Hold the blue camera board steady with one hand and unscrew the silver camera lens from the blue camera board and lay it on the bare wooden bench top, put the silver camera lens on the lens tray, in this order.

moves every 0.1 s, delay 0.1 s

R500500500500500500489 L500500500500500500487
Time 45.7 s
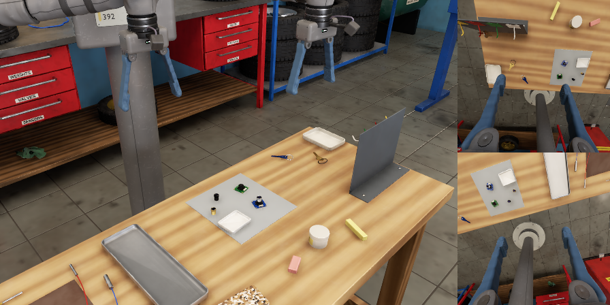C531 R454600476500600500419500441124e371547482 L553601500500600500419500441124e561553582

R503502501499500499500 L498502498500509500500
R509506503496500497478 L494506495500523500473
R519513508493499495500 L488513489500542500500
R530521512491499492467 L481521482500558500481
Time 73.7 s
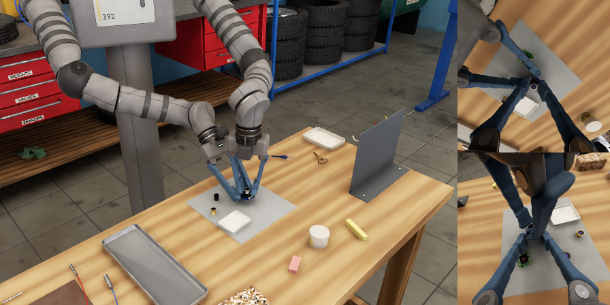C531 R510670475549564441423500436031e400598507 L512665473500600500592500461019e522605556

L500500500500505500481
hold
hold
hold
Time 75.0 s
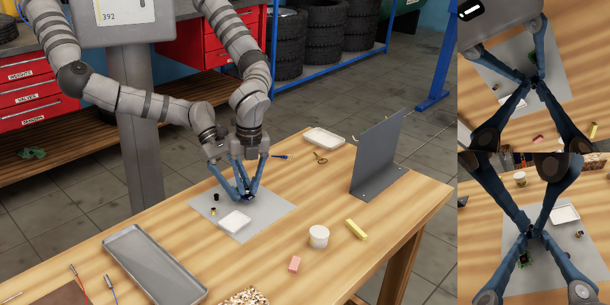C531 R510670475549564441423500436031e401598507 L512665473500600500594500535012e520607556

L500500500500423500500
L500500500500423500500
L500500500500423500500
L500500500500423500500
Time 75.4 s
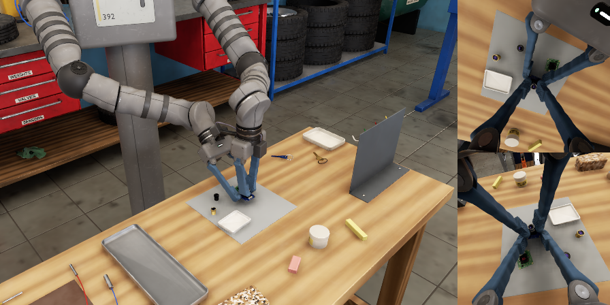C531 R510670475549564441423500436031e400598507 L512665473500600500549500587012e518608556

L501500500500423500500
L500500500500423500500e491506500
L500500500500423500500e490507499
L500500500500424500500e489507499
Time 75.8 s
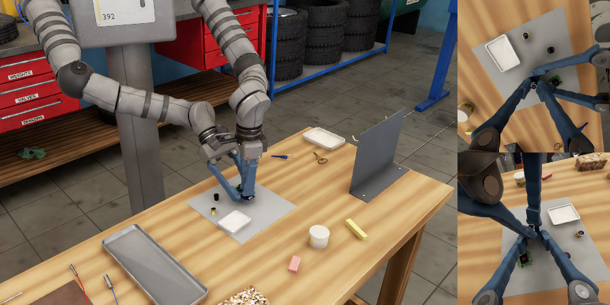C531 R510670475549564441423500436031e400598507 L512665473500600500461500592012e516610556

L500500500500424500500e489507499
L500500500500423500500
L500500500500423500500
L501500500500423500500
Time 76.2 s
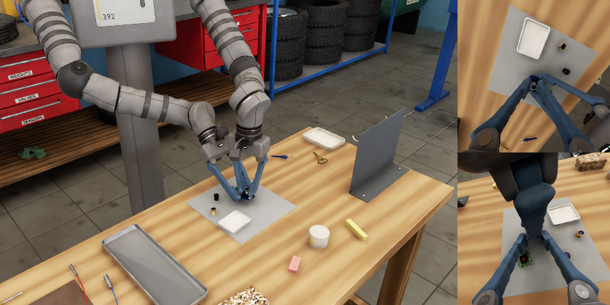C531 R510670475549564441423500436031e400598507 L512664473500600500407500536012e512612555

L501500500500423500500
L500500500500423499500
L500500500500423499500
L500500500500423500500
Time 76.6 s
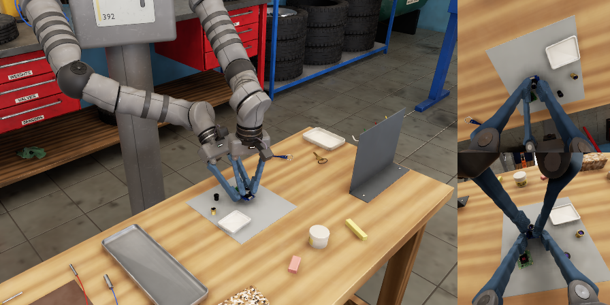C531 R510670475549564441423500436031e400598507 L512664473500600500409500458012e508614555

L500500500500424500500
L500500500500424500500
L500500500501424500500
L500500500500423500500
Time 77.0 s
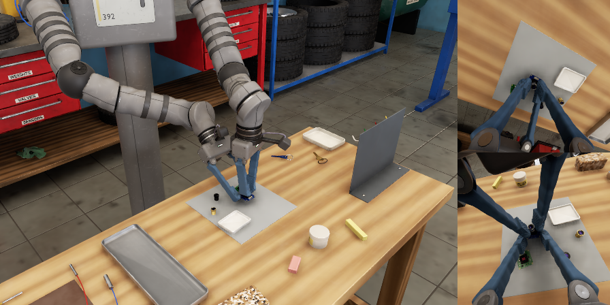C531 R510670475549564441423500436031e400598507 L512664473500600500467500406012e502616554

L500500501500427500510
L500500501500445500507
hold
hold
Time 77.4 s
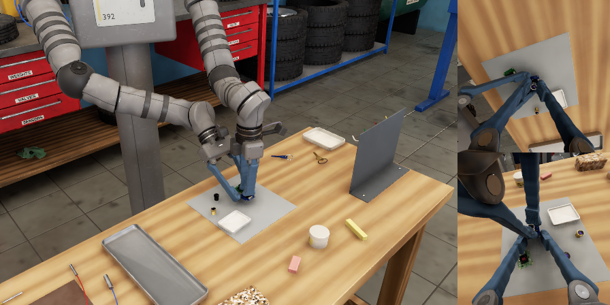C531 R510670475549564441423500436031e400598507 L512664473500600500532500405012e496617553

L500500500500495499500
hold
hold
L500500500500500500500
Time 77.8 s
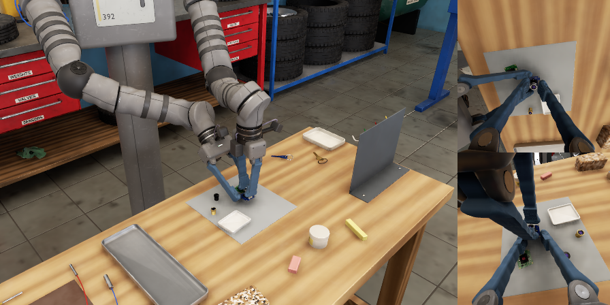C531 R510670475549564441423500436031e400598507 L512664473500600500544500410019e494618553

hold
hold
L500500499500522500500
L500500499500545500500
L500500500500564500500
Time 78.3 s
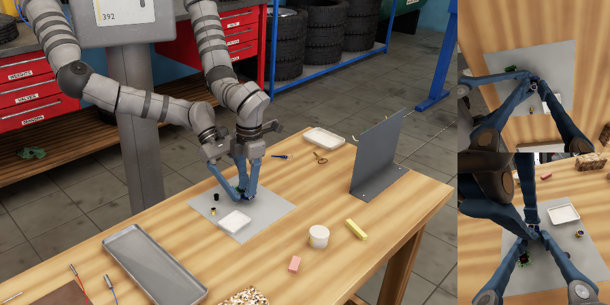C531 R510670475549564441423500436031e400598507 L512664473500600500536500407019e495618553

L500500500500573500500e527494506
L500500500500576500500
L500500500500577500500
L500500501501577500500
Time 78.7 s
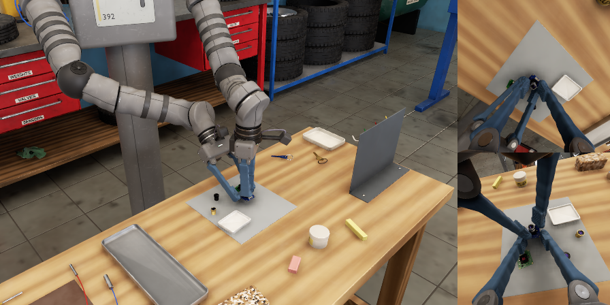C531 R510670475549564441423500436031e400598507 L512664473501600500453500412019e504616554

L500500501501577501500
L500500500501577501500
L501500500500577501500
L500500500500577501500
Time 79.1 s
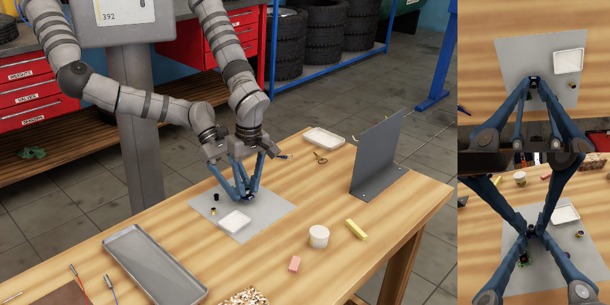C531 R510670475549564441423500436031e400598507 L512664473500600500404500473019e509613555

L500500500500577500500
L500500500500577500500
L500500500500577500500
L500500500500577500500
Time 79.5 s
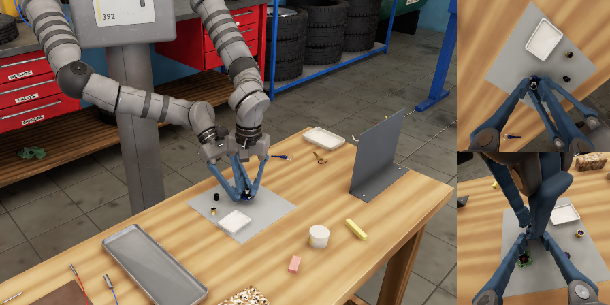C531 R510670475549564441423500436031e400598507 L512664473500600500414500551019e514611555

L500500500500577500500
L500500500500577500500
L500500500500577500500
L501500501500577500500
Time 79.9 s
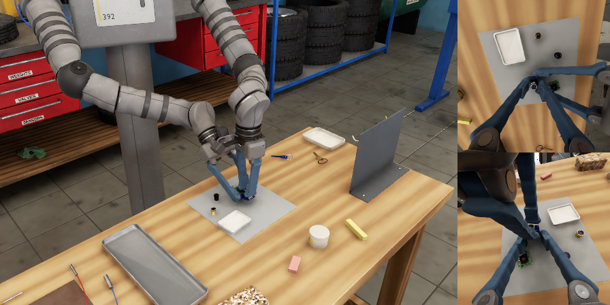C531 R510670475549564441423500436031e400598507 L512664473500600500467500595019e516610556

L500500500500577500500e505496500
L500500500500577500500e504497500
L500500500500577500500
L500500500500577500500
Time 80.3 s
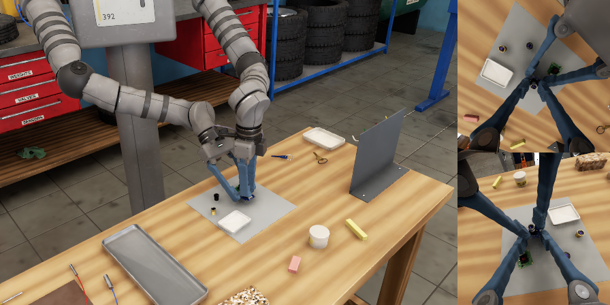C531 R510670475549564441423500436031e400598507 L512664473500600500555500584019e519608556

L500500500500577500500
L500500500500577500500
L500500500500577500500
L500500500500577500500
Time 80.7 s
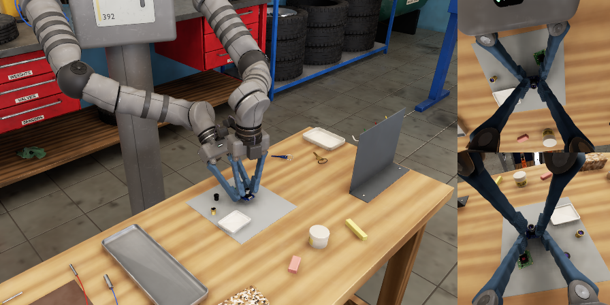C531 R510670475549564441423500436031e400598507 L512664473500600500598500518019e521606556

L500500500500574500500
L500500500500555500500
L500500500500533500500
L500500500
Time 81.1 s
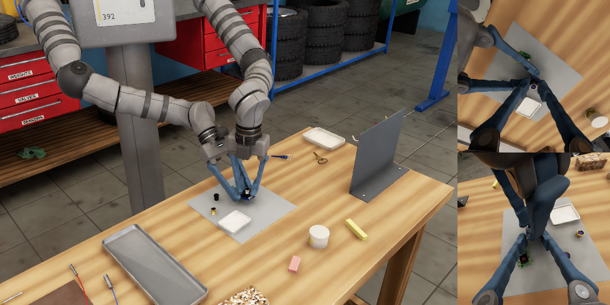C531 R510670475549564441423500436031e400598507 L512664473500600500590500456019e522605556

L500500500500505500480
hold
hold
hold
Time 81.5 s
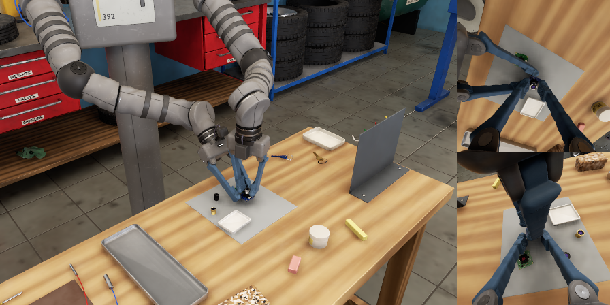C531 R510670475549564441423500436031e400598507 L512664473500600500588500452019e522605556

hold
hold
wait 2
L500500500500478501500e496503499
L500500500500455501500e495504499
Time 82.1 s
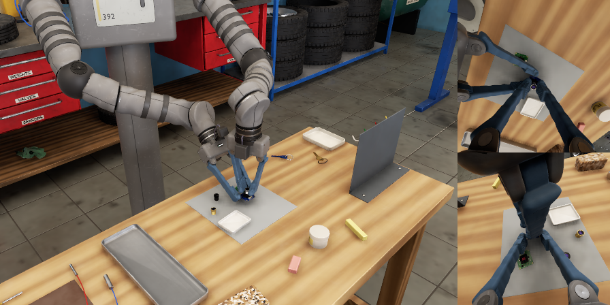C531 R510670475549564441423500436031e400598507 L512665473500600500588499452012e522605556

L500500500500436501500e494505499
L500500500500427500500
L500500500500425500500
L500500500500424500500
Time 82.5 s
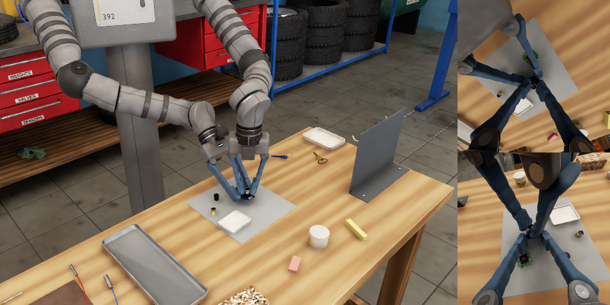C531 R510670475549564441423500436031e400598507 L512664473500600500599500513012e520607556

L500500500500423500500
L500500500500423500500
L500500500500423500500e493505499
L500500500500423500500e492506499
